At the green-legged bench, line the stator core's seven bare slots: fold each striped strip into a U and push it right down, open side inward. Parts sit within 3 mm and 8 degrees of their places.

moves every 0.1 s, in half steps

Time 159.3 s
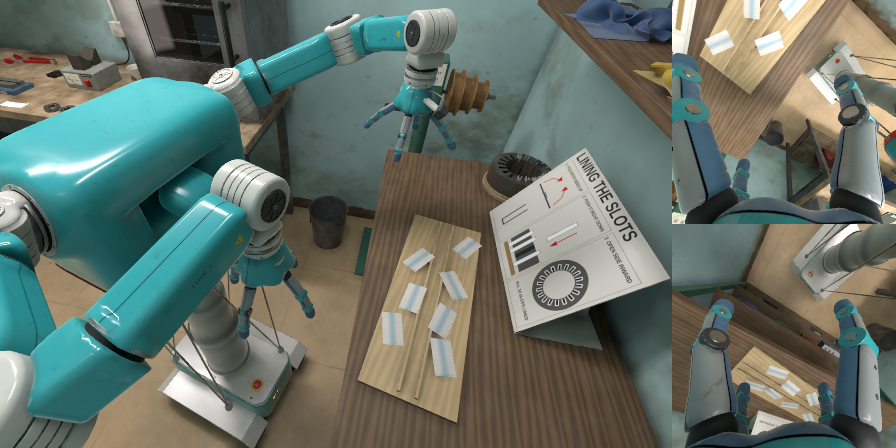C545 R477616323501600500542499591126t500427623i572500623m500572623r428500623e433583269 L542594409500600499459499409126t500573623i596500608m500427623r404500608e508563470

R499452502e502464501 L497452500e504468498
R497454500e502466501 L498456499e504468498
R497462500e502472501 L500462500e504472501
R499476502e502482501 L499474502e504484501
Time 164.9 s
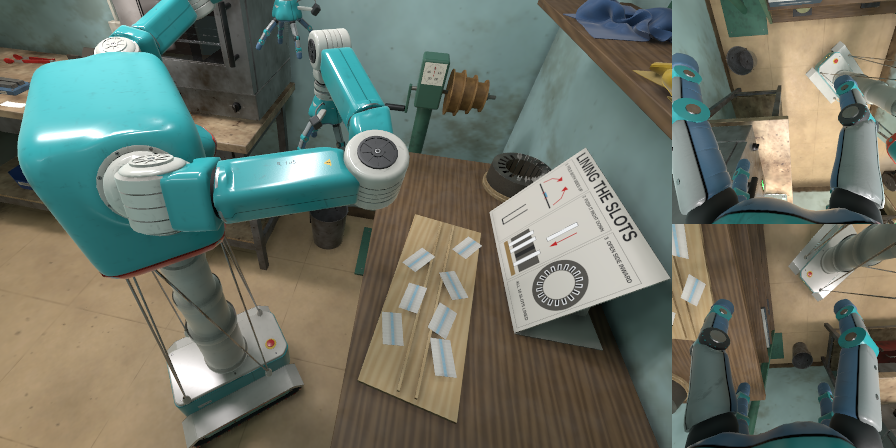C545 R499606418500600501451500587126t500427623i572500623m500572623r428500623e517575351 L466584521501600499550499413126t500573623i596500608m500427623r404500608e398556529

B512533482
B512533482
B511533482
B511533482
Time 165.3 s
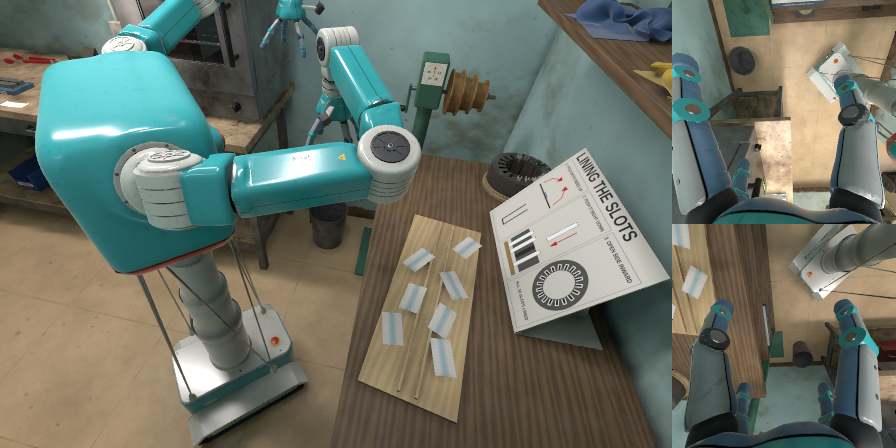C545 R502606422500600500450500586126t500427623i572500623m500572623r428500623e522575355 L469584524501600499551499414126t500573623i596500608m500427623r404500608e400556531

B511533481
B510533481
B509533481
B509533481
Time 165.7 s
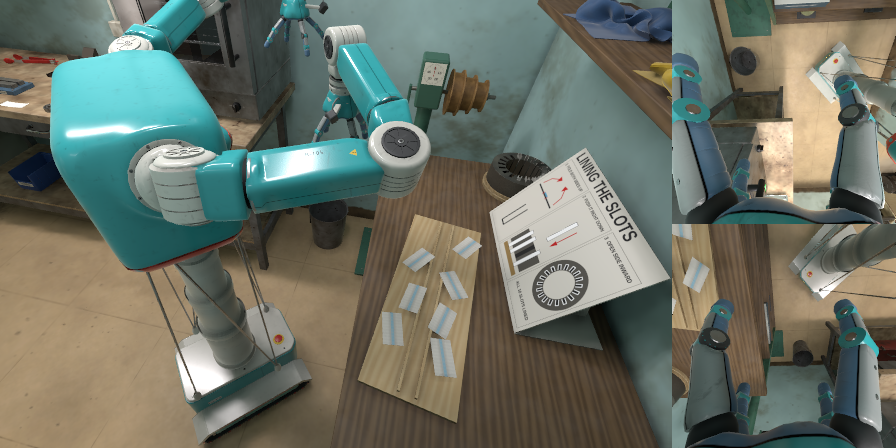C545 R506606425500600500449500586126t500427623i572500623m500572623r428500623e526575358 L471584527501600499552499415126t500573623i596500608m500427623r404500608e403556533

B508533481
B507533481
B506533482
B505533483
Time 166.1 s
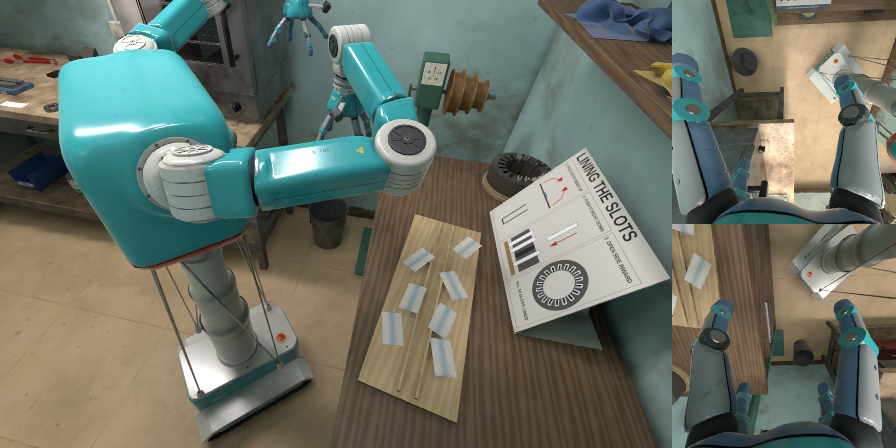C545 R508606426500600501449500586126t500427623i572500623m500572623r428500623e528575360 L473584528501600499552499415126t500573623i596500608m500427623r404500608e405556535

B505533485
hold
B502533488
hold
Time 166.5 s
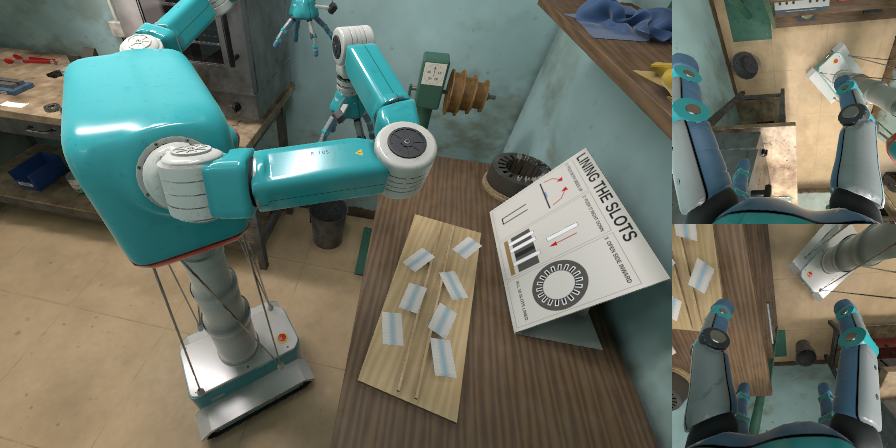C545 R510606424500600500451500587126t500427623i572500623m500572623r428500623e528575357 L477584527501600499550499413126t500573623i596500608m500427623r404500608e410556536

hold
hold
hold
hold
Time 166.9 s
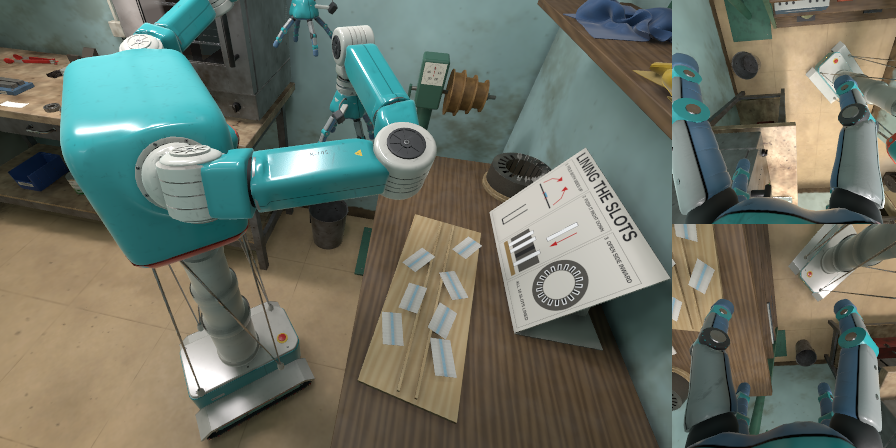C545 R509606424500600501451500587126t500427623i572500623m500572623r428500623e528575357 L477584527501600499550499413126t500573623i596500608m500427623r404500608e410556536

hold
hold
B500500500
hold
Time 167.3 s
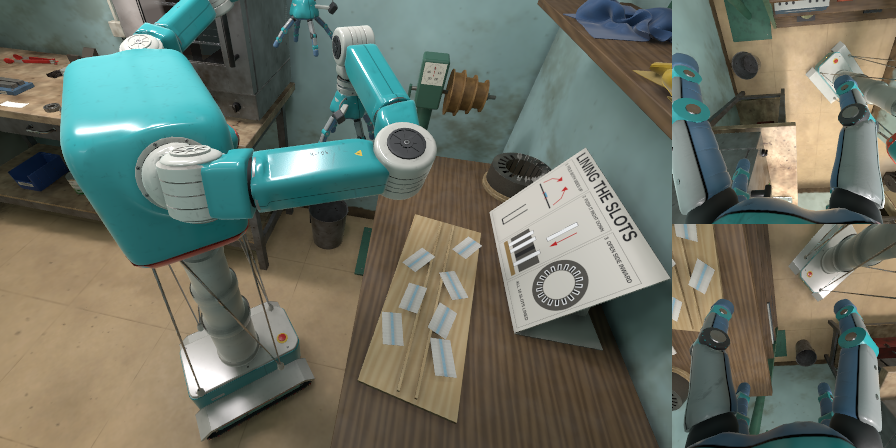C545 R510606424500600500451500587126t500427623i572500623m500572623r428500623e527575357 L478584527501600499550499413126t500573623i596500608m500427623r404500608e410556536

hold
hold
hold
hold
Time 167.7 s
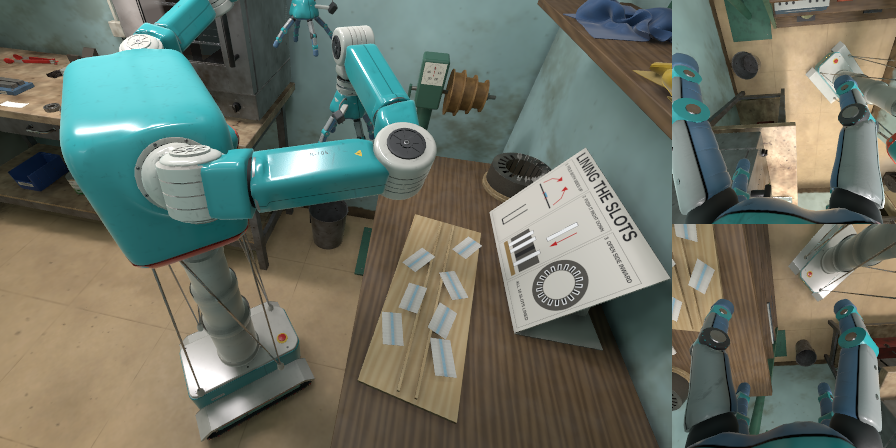C545 R510606424500600500451500587126t500427623i572500623m500572623r428500623e527575357 L478584527501600499550499413126t500573623i596500608m500427623r404500608e410556536

hold
hold
hold
hold
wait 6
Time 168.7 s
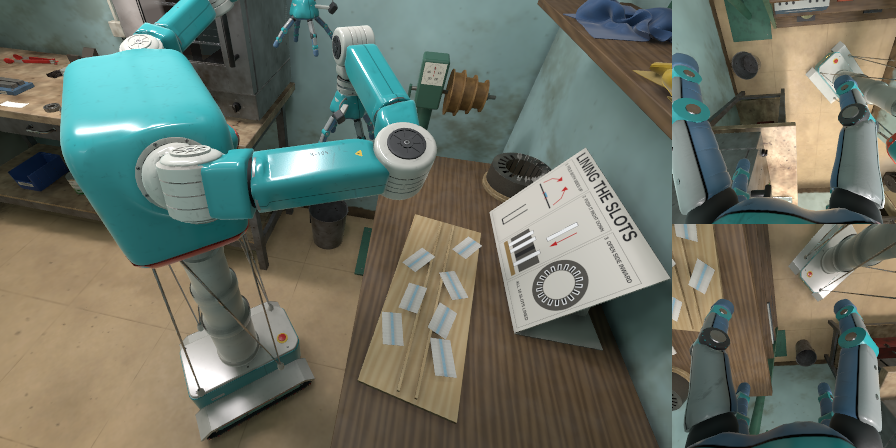C545 R510606424500600501451500587126t500427623i572500623m500572623r428500623e528575357 L478584527501600499550499413126t500573623i596500608m500427623r404500608e410556536

B500500497
B501500492
B502500485
B503500478
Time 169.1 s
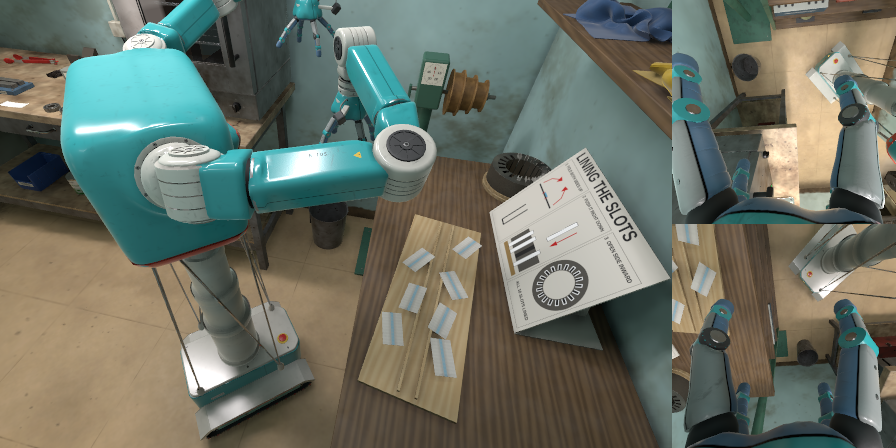C545 R510606422500600500453500588126t500427623i572500623m500572623r428500623e527575356 L481584526501600499547499412126t500573623i596500608m500427623r404500608e412556536

B503499472
L500498497 B504498467
R500498497 B505497463
B506495458
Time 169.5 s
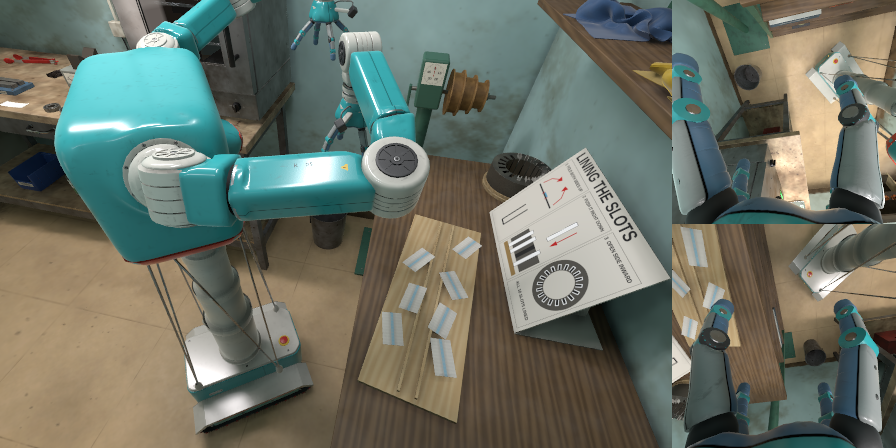C545 R513606413500600500463500593126t500427623i572500623m500572623r428500623e523575346 L494584519501600499538499408126t500573623i596500608m500427623r404500608e426556537

B506494454
B507493451
L498496499 B508491449
B509489446
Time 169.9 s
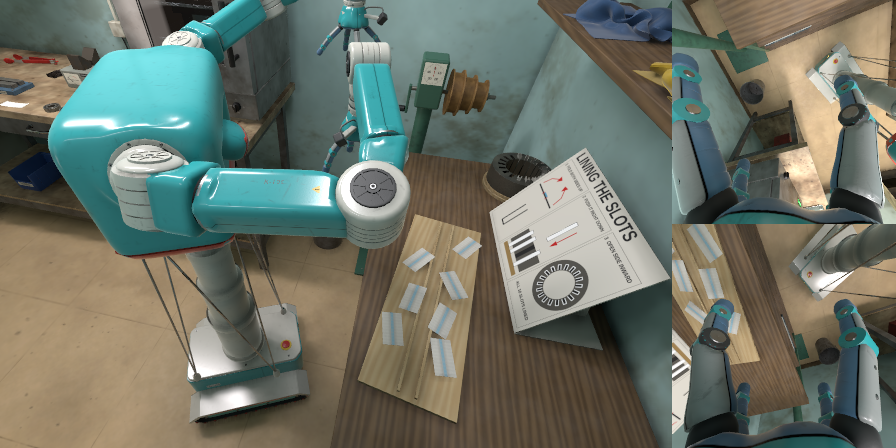C545 R515606400500600500477500597126t500427623i572500623m500572623r428500623e515575331 L513584508501600499524499403126t500573623i596500608m500427623r404500608e451556535

R501498498 B509487445
B508485445
B508482447
B508479446
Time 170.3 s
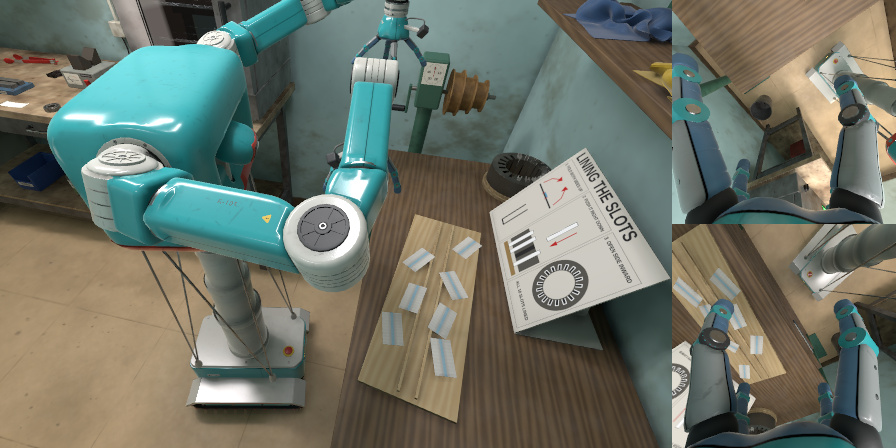C545 R517606378501600500502500600126t500427623i572500623m500572623r428500623e501575313 L541584483500600499499499400126t500573623i596500608m500427623r404500608e483556526

L500498497 B508476445
B508474441
R498498499 B508472440
B509468439
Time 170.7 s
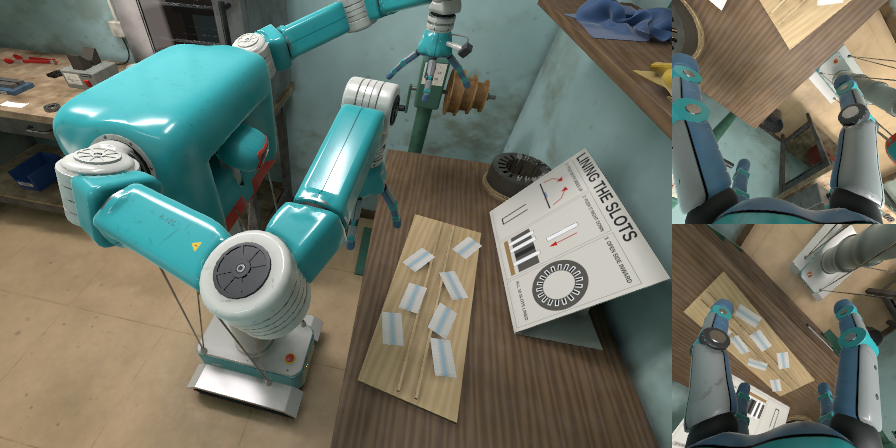C545 R513606357500600500525500597126t500427623i572500623m500572623r428500623e482575298 L561584453500600499476499403126t500573623i596500608m500427623r404500608e515556509

R498498499 B509465438
B509462437
L498496499 B510459437
B511456438
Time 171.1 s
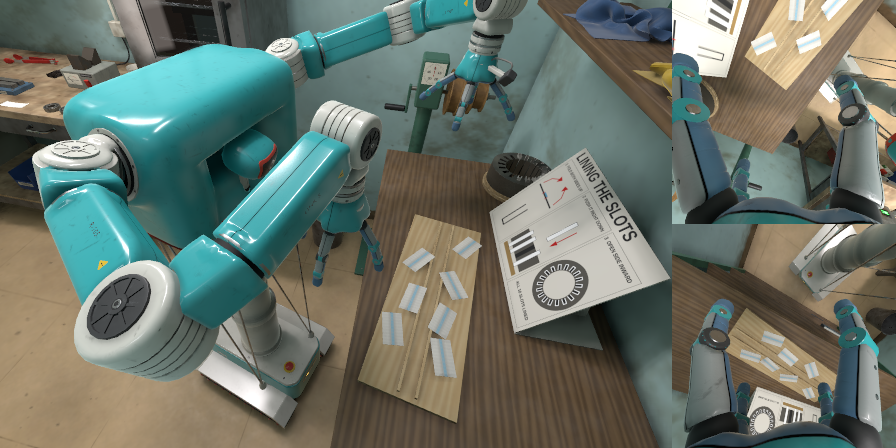C545 R503606337501600500549500587126t500427623i572500623m500572623r428500623e459575287 L574584418500600499452499412126t500573623i596500608m500427623r404500608e544556484

L500498500 B513453438
B515451439
B517448439
L498498499 B518446440
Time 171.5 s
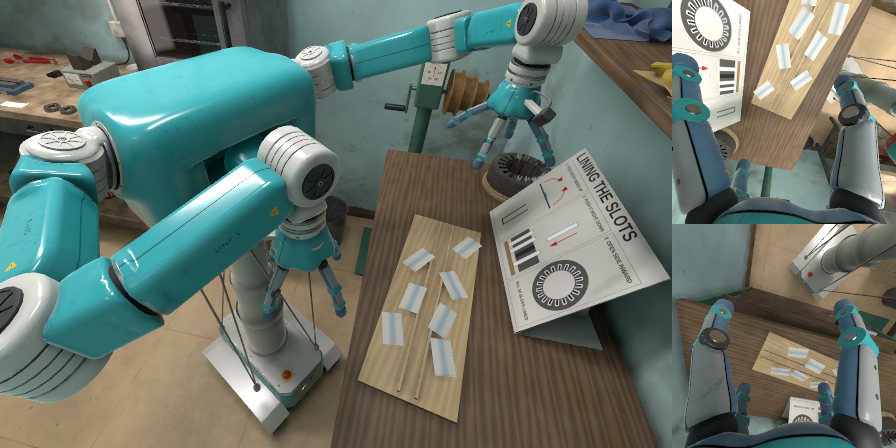C545 R490606320501600500568500573126t500427623i572500623m500572623r428500623e435575283 L579584381500600499432499426126t500573623i596500608m500427623r404500608e565556452

B518444442
B517442445
B516439449
B515437453
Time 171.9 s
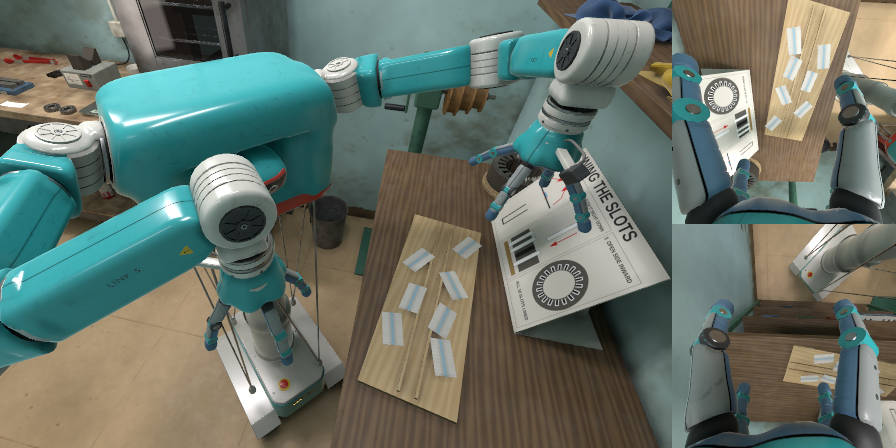C545 R478606307501600500582500558126t500427623i572500623m500572623r428500623e413575282 L577584349499600499419499441126t500573623i596500608m500427623r404500608e578556418

B515435457
B514433459
B514431459
R496494507 B518431450
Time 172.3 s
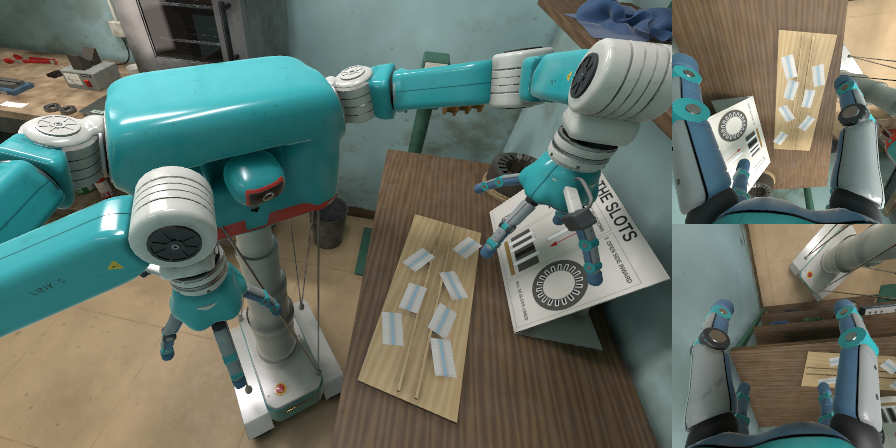C545 R464606301501600499590500543126t500427623i572500623m500572623r428500623e399575285 L569583326499600499410499456126t500573623i596500608m500427623r404500608e582556395

B521431450
B518434466
B513436478
L507488535 B514436475
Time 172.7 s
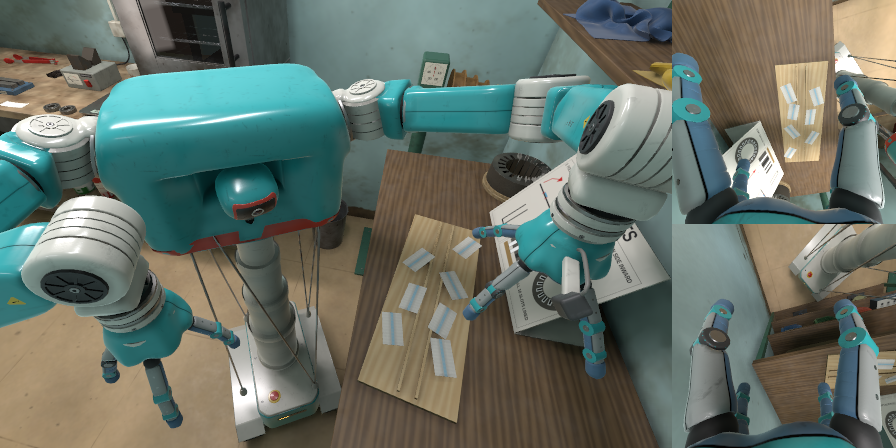C545 R452607292500600501595499531126t500427623i572500623m500572623r428500623e383575288 L560584303499600500405499468126t500573623i596500608m500427623r404500608e581556370

B514434479
R494508476 B509436492
R503504487 B505437504
B503437512
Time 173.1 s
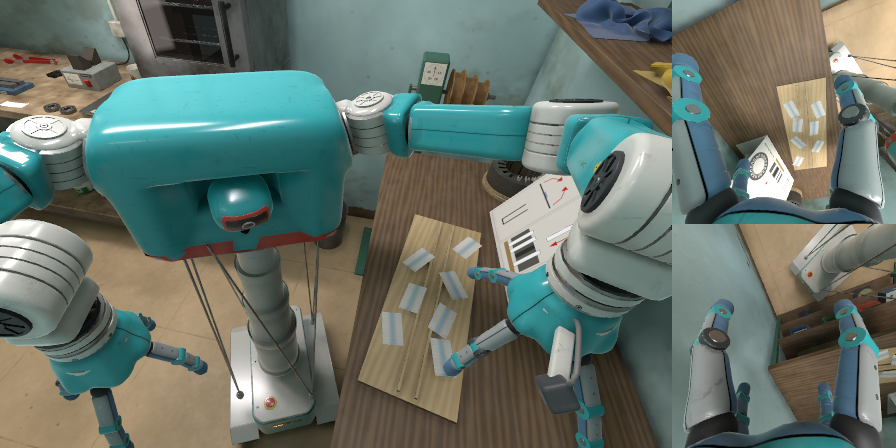C545 R444607286500600501598500521126t500427623i572500623m500572623r428500623e374575290 L551585286499600500403499478126t500573623i596500608m500427623r404500608e579556351

L503488528 B500436520
B498435522
B497437508
B497438501
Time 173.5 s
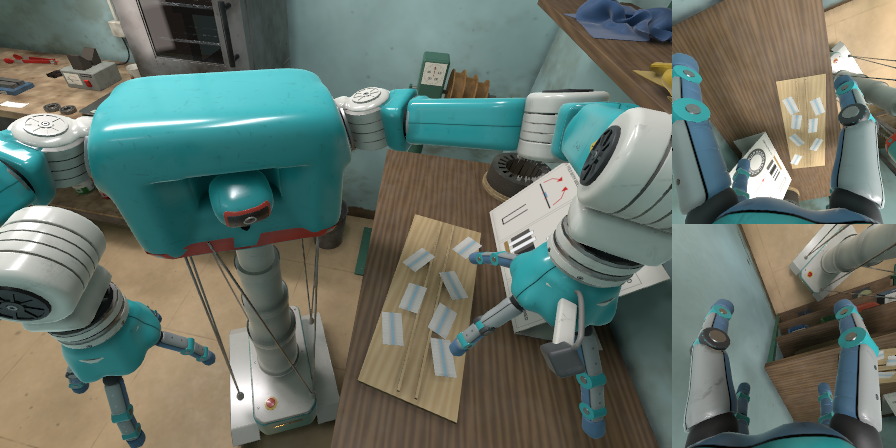C545 R446607287500600500597500524126t500427623i572500623m500572623r428500623e376575287 L553584291499600500403499475126t500573623i596500608m500427623r404500608e580556354

B497438499
L498494506 B498438495
B499438491
B499438493
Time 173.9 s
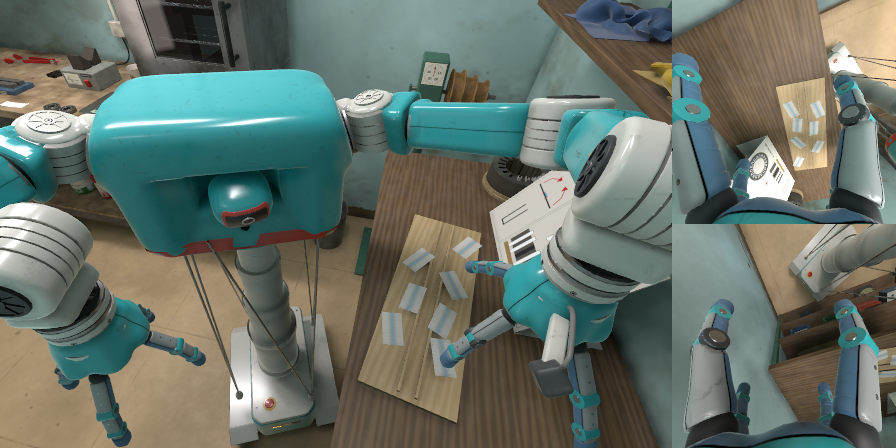C545 R442606287500600500598500520126t500427623i572500623m500572623r428500623e373575290 L549584286499600499402499479126t500573623i596500608m500427623r404500608e579556349

B500437502
B500437500
B500436501
B500435505
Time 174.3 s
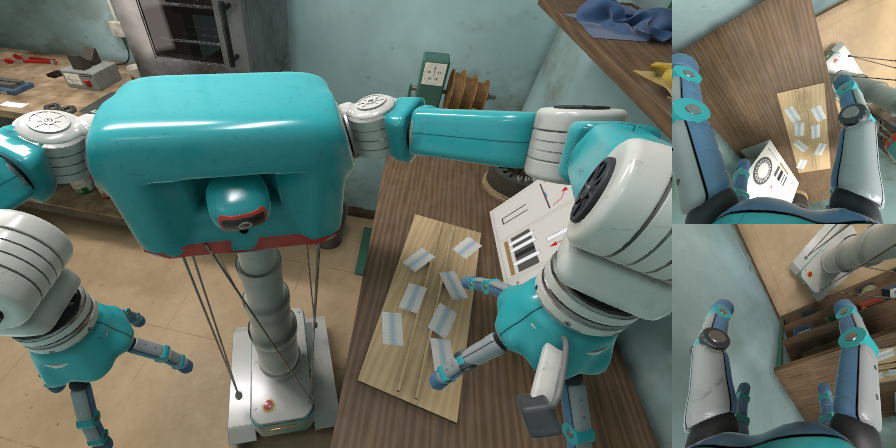C545 R438606286501600500599500516126t500427623i572500623m500572623r428500623e370575291 L546584281499600500402499483126t500573623i596500608m500427623r404500608e578556342

B499435499
B499434499
B500433497
B500433494
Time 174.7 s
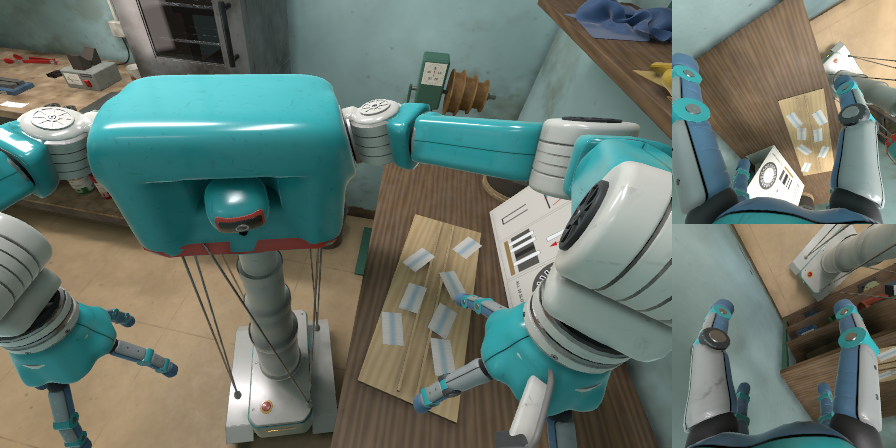C545 R433606285500600499599500510126t500427623i572500623m500572623r428500623e366575294 L541583274499600499401499489126t500573623i596500608m500427623r404500608e576556334

B500432500
B500431501
B500430502
B499429505
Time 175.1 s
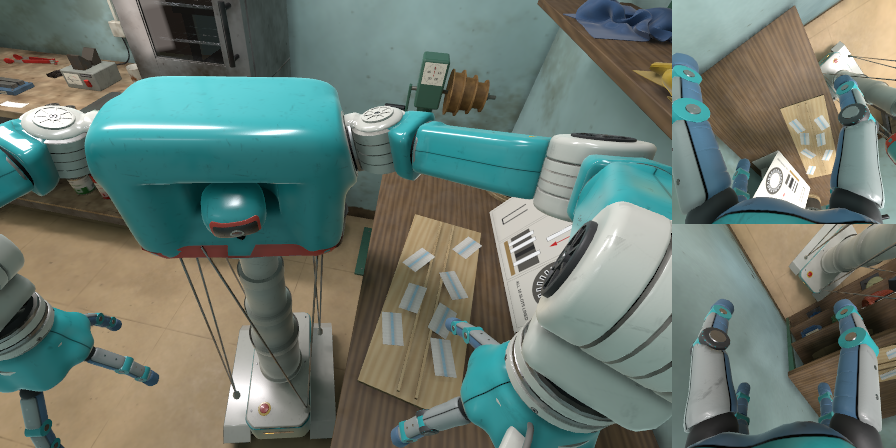C545 R429606284500600500600500505126t500427623i572500623m500572623r428500623e361575298 L535584267499600500400499494126t500573623i596500608m500427623r404500608e573556324

B499428504
B499428499
R497498500 B499427501
B499426506
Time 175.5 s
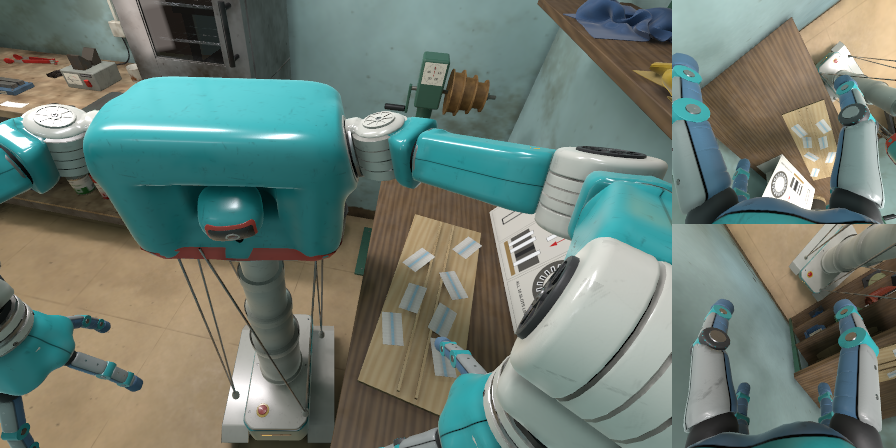C545 R425606283500600500600500501126t500427623i572500623m500572623r428500623e358575300 L531584262499600500400499498126t500573623i596500608m500427623r404500608e571556317

B499426506
B498425508
B498424510
B497425503
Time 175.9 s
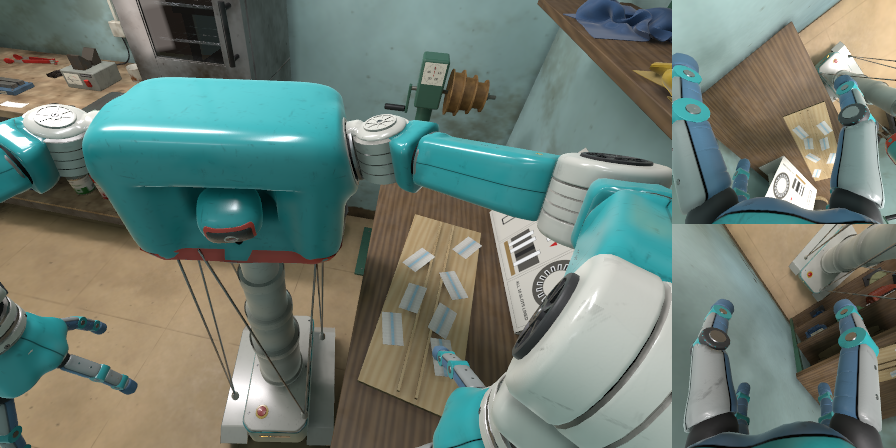C545 R423606283500600500600500498126t500427623i572500623m500572623r428500623e357575300 L528584259499600500400499501126t500573623i596500608m500427623r404500608e570556314

B496425500
B496424504
B496425498
B495425491
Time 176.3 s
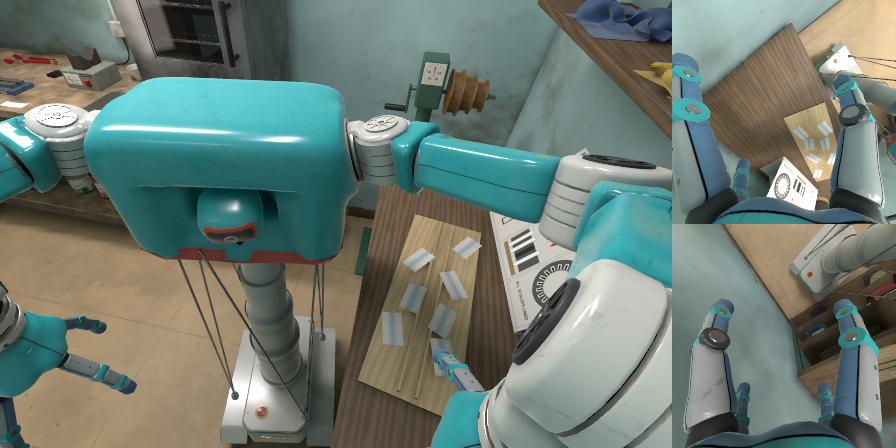C545 R422606283500600499600500497126t500427623i572500623m500572623r428500623e356575301 L527584258499600500400499502126t500573623i596500608m500427623r404500608e570556313

hold
B496424504
B496425499
B496425496
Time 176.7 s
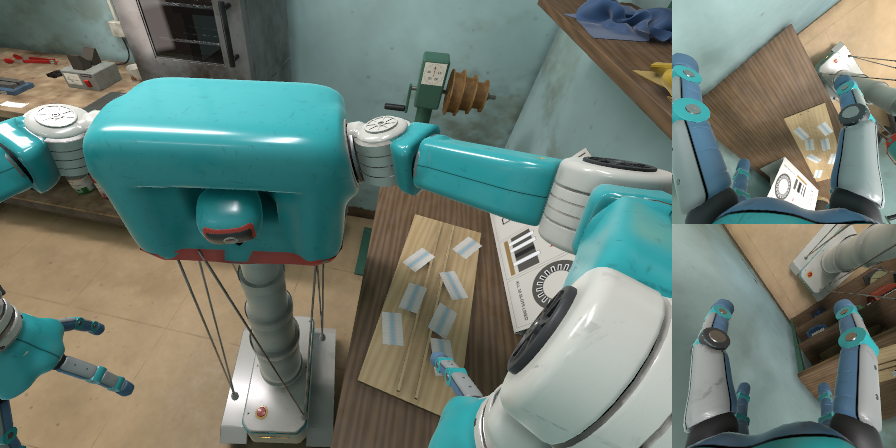C545 R423606282500600500600500498126t500427623i572500623m500572623r428500623e356575301 L528584258499600500400499501126t500573623i596500608m500427623r404500608e570556312

B496424495
B496424494
L500498503 B497424494
B497423495
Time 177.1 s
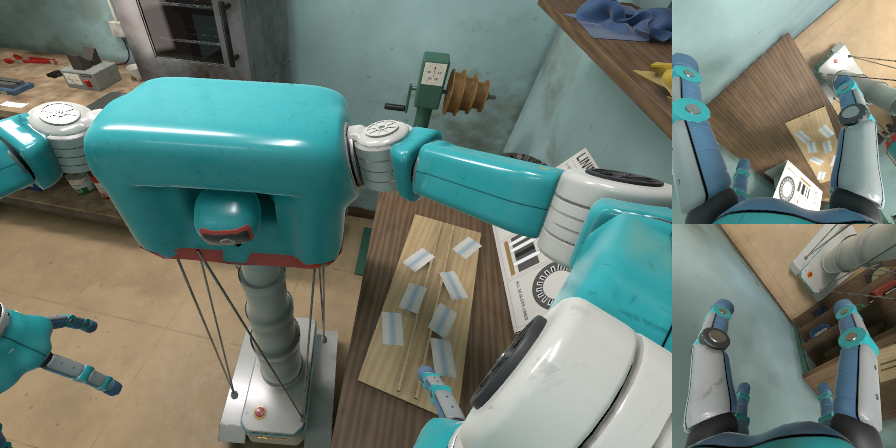C545 R418606283500600499600500493126t500427623i572500623m500572623r428500623e353575304 L522584254499600500400499506126t500573623i596500608m500427623r404500608e567556306

B498422505
B497421510
B497421512
L505494507i501500500 B496421505
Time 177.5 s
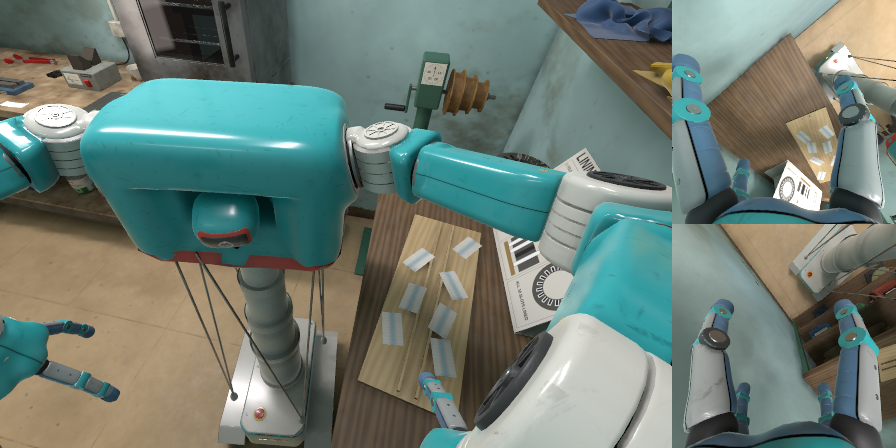C545 R420606282500600500600500494126t500427623i572500623m500572623r428500623e353575303 L524584253499600500400499505126t500573623i596500608m500427623r404500608e567556306

B494422492
Li501500500 B495422491
hold
L496498502
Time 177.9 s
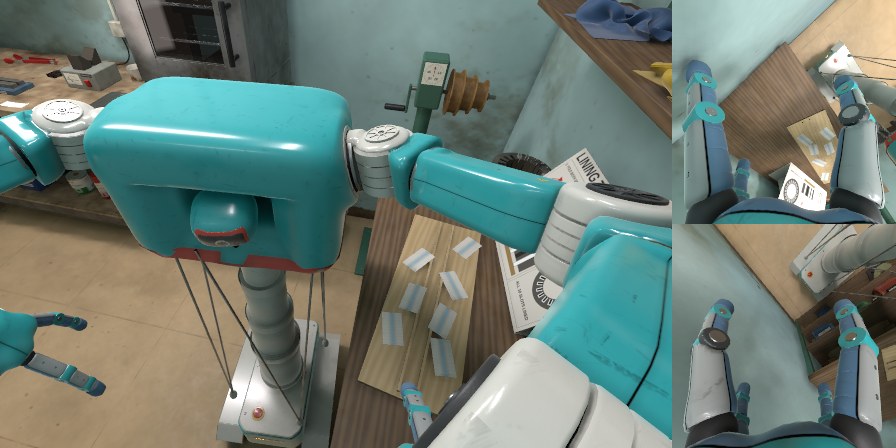C545 R415606284500600499599500489126t500427623i572500623m500572623r428500623e350575308 L517583251499600500401499510126t500573623i590500614m500427623r404500608e564556299

Li508500493
Li511500490
Li504500496
Li503500498
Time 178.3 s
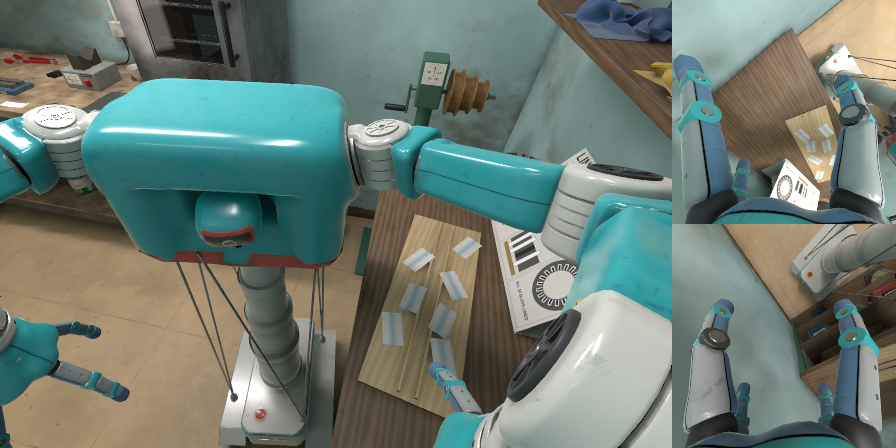C545 R421606282500600500600500496126t500427623i572500623m500572623r428500623e355575300 L526584255499600499400499503126t500573623i594500610m500427623r404500608e569556309

Li503500497
Li502500498
hold
Li508500494
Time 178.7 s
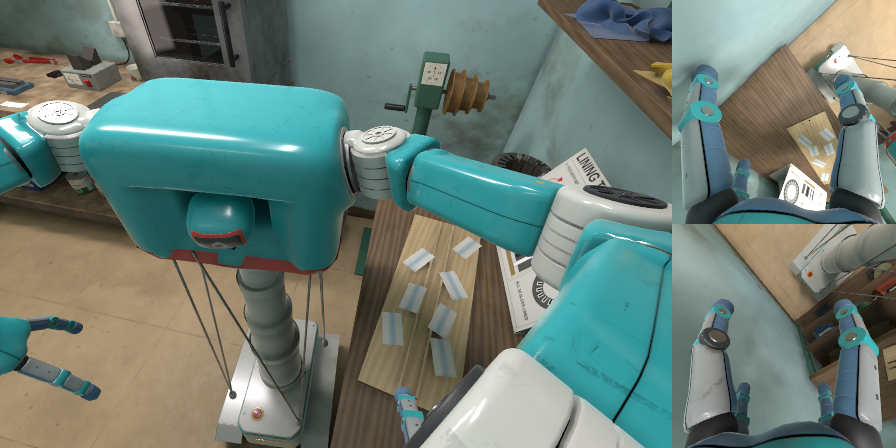C545 R415606282500600500600499490126t500427623i572500623m500572623r428500623e349575307 L518584250499600500400499509126t500573623i588500615m500427623r404500608e563556299

L506498499
L501494508i506500495 B500502480
R495496503 L492496506i503500497
hold
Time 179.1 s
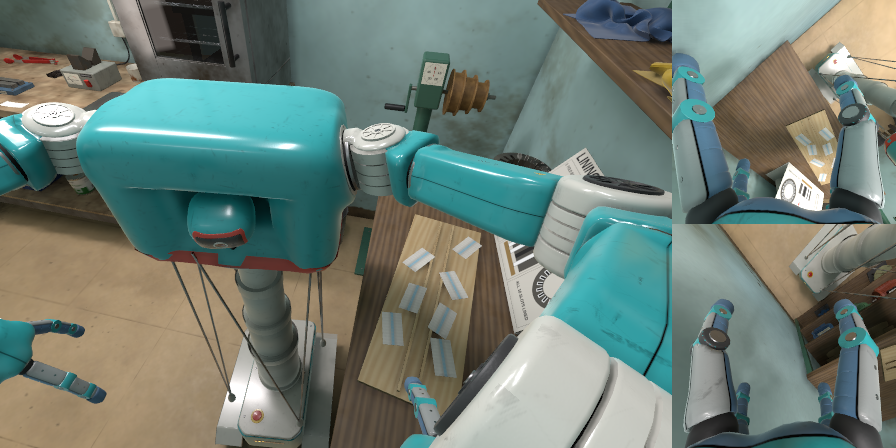C545 R414606281500600500600500491126t500427623i572500623m500572623r428500623e350575303 L517584250499600500400499508126t500573623i587500615m500427623r404500608e564555302

R499502494
L509494508i511500493
Li517500488
hold
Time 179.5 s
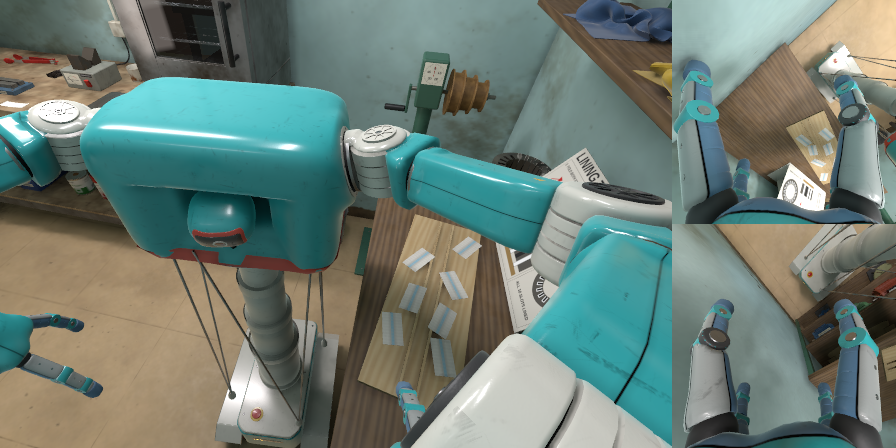C545 R414606283500600499599500490126t500427623i572500623m500572623r428500623e349575307 L516583251499600500400499509126t500573623i590500614m500427623r404500608e563556299

Li510500491
hold
Li512500489
L500498500500500500500i514500487 B500500500
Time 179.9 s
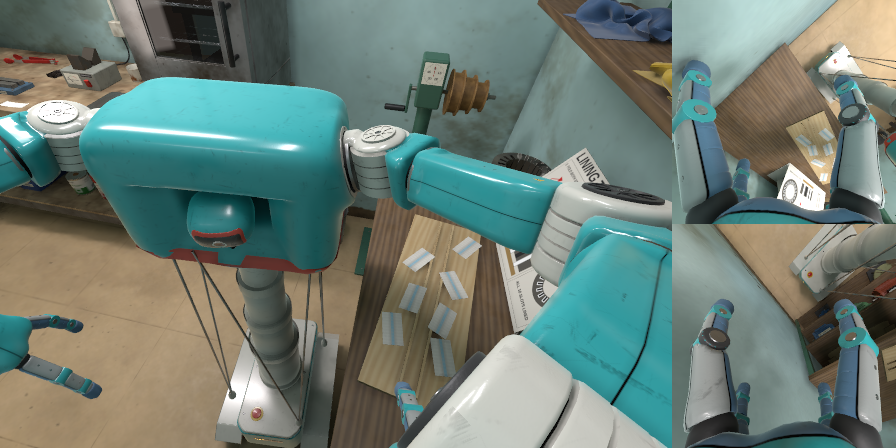C545 R414606283500600499599500490126t500427623i572500623m500572623r428500623e349575307 L516583251499600500400499509126t500573623i590500613m500427623r404500608e563556300

Li515500487
Li515500486
Li513500487
Li515500485
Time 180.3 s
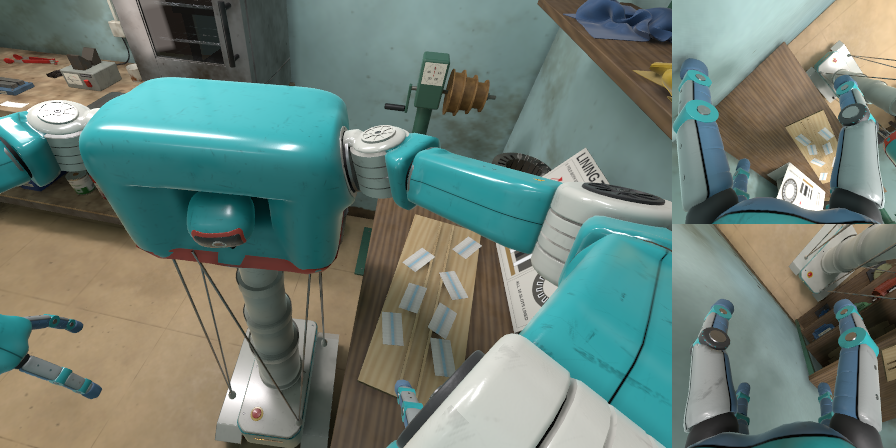C545 R414606283500600499599500490126t500427623i572500623m500572623r428500623e349575307 L516584251499600500400499509126t500573623i591500613m500427623r404500608e563556300

B497500501
Li514500486 B485500506
L498494499i514500485 B470500512
Li513500486 B461499518
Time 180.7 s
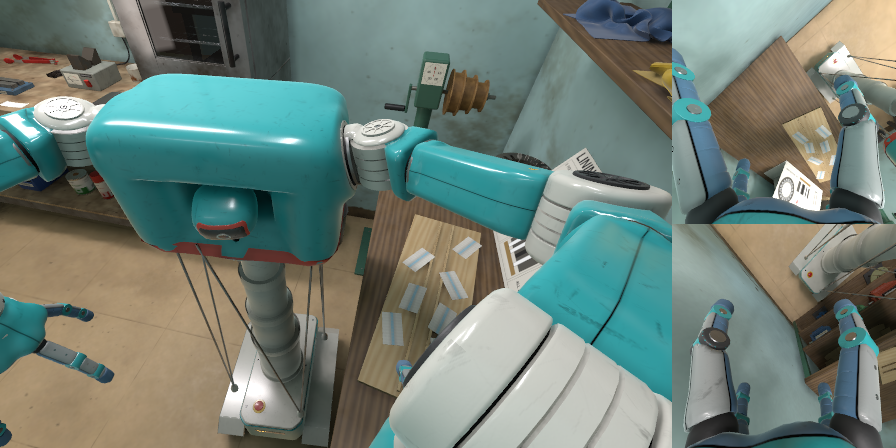C545 R415607290500600500600500491126t500427623i572500623m500572623r428500623e350575313 L518584259499600500400499508126t500573623i603500601m500427623r404500608e564556308

Li498500502 B460500519
Li494500507 B467500516
Li494500506 B482501514
B490501514
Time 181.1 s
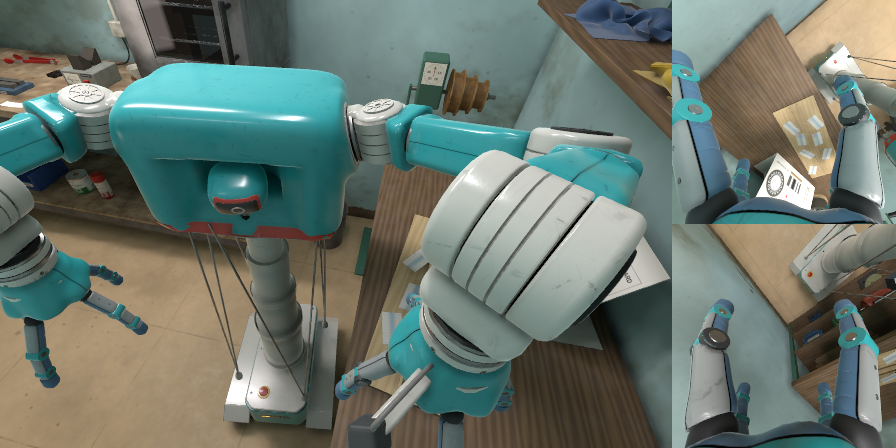C545 R420606302500600499600500494126t500427623i572500623m500572623r428500623e354575322 L524583274499600499400499504126t500573623i598500607m500427623r404500608e568556324

B485500523
L501496506 B476500538
R503490521 L504488524 B468500552
L505490522 B461501565
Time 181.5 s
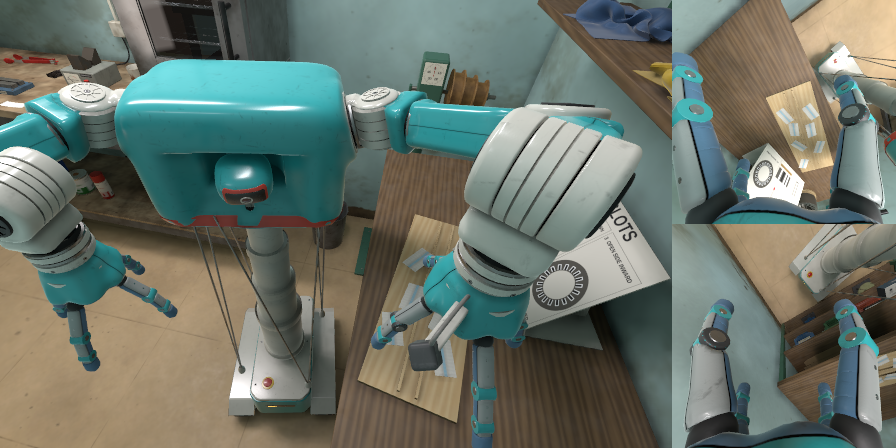C545 R429606310500600499600500504126t500427623i572500623m500572623r428500623e359575323 L535583293499600499400499495126t500573623i597500608m500427623r404500608e573555344

B458502576
R500502490 B458502585
L504502493 B460501589
L502496504500498500500 B465503579
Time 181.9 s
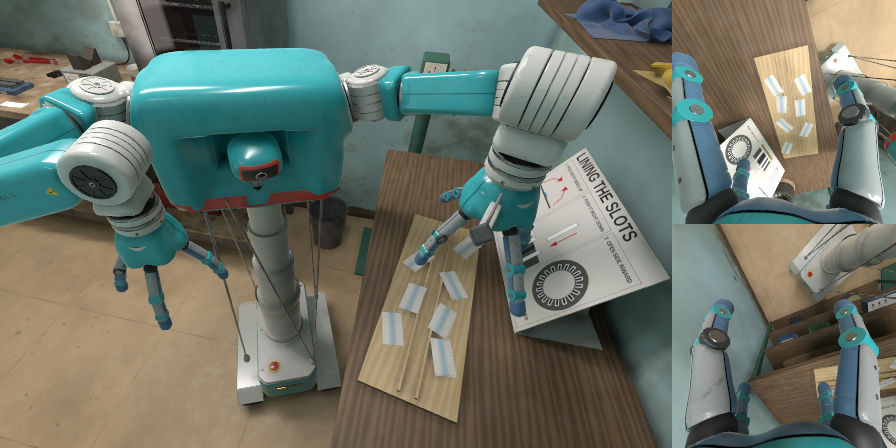C545 R441607321500600500598500519126t500427623i572500623m500572623r428500623e372575326 L549584320499600500402499480126t500573623i597500608m500427623r404500608e579556382

B473505566
L495498496 B484507553
hold
R504500495 L504502493
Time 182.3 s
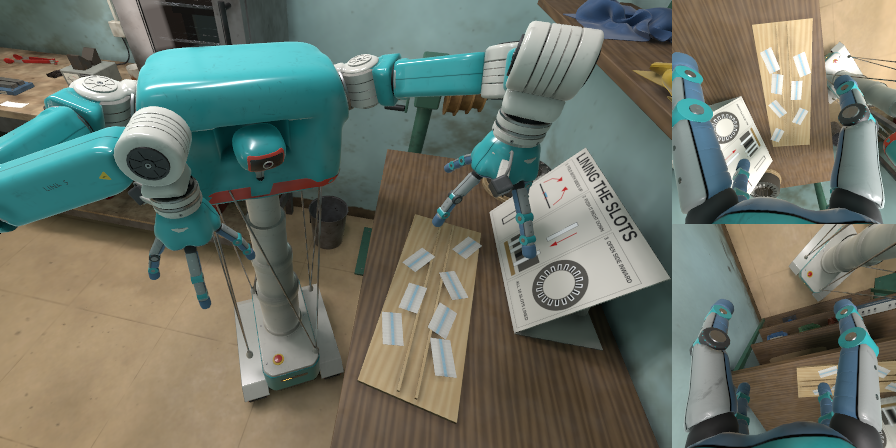C545 R452606329500600500595500530126t500427623i572500623m500572623r428500623e382575325 L559584340499600499405499468126t500573623i597500608m500427623r404500608e581556404

L495498496500502500500
R490496502 L490494502
R495496506
hold
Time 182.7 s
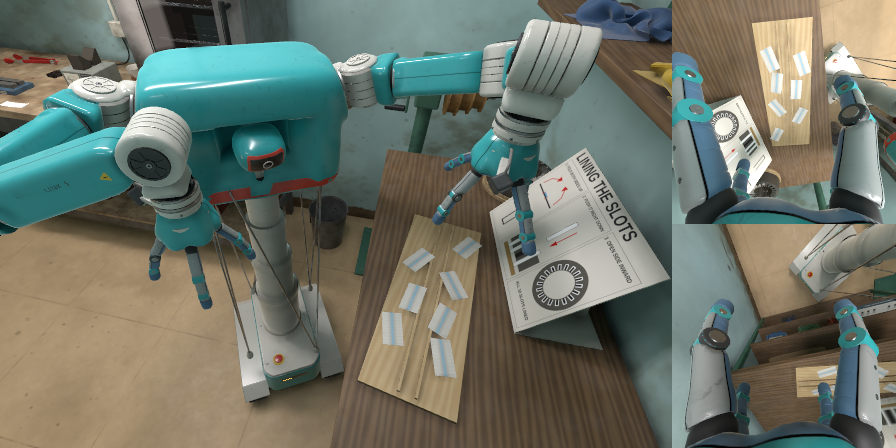C545 R451606329500600500595500531126t500427623i572500623m500572623r428500623e382575324 L558583341499600499405499468126t500573623i597500608m500427623r404500608e581556405

hold
hold
hold
hold
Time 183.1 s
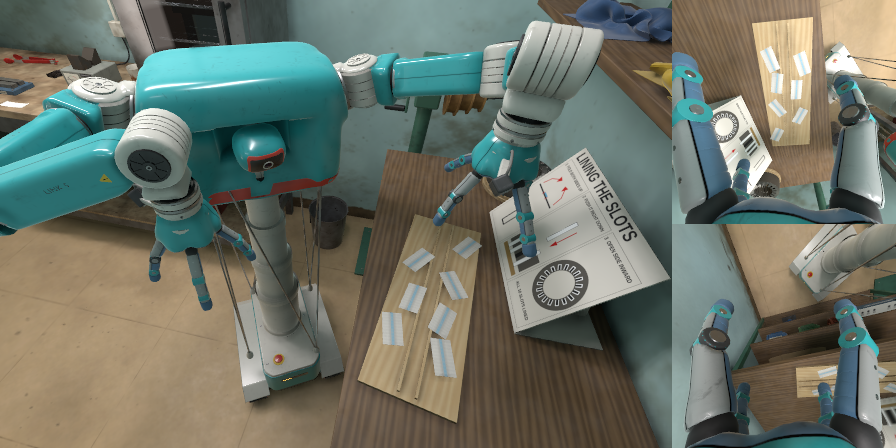C545 R451607329500600500595500531126t500427623i572500623m500572623r428500623e382575324 L558583341499600499405499468126t500573623i597500608m500427623r404500608e581556405

L517492527500506500500t500493500m500507500e513486529 B500500500
L530490551500512500500t500488500m500512500e524474559
L541512570500516500500t500489500m500511500e533484577
L542544571500518500500t500491500m500511500
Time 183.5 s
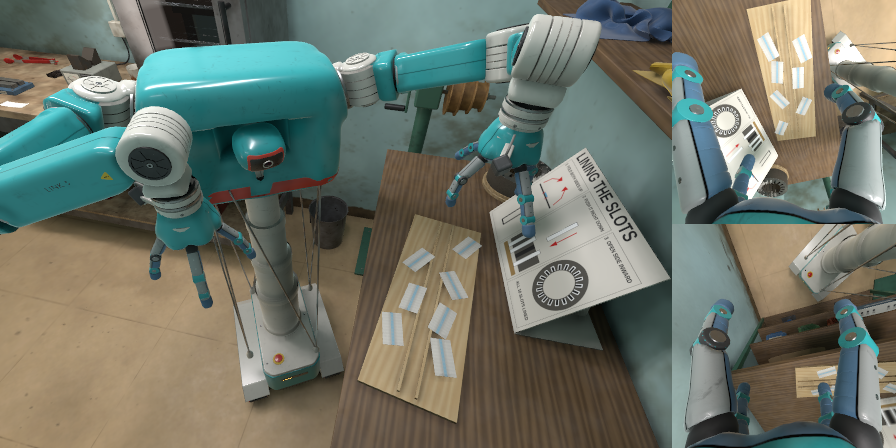C545 R451606329501600500595500531126t500427623i572500623m500572623r428500623e382575325 L565585352500600499403499477108t500561623i597500608m500439624r404500608e585552416

L540568564502520501500t500494500m500511500
L537578559502520501500t500495500m500511500
L532584555500520500500t500495500m500511500
L531586554500520500500t500494500m500511500
